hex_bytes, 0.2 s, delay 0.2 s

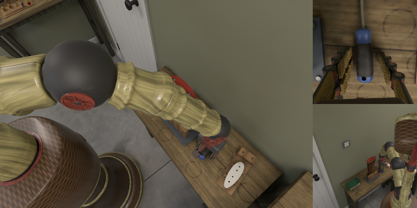R 120 793 206, 1 100 0, 67 0 -74, 50. Base. Camera 813, -12 86 51, 99 13 0

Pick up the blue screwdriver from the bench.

8078017F480A7F8800EC1800800800
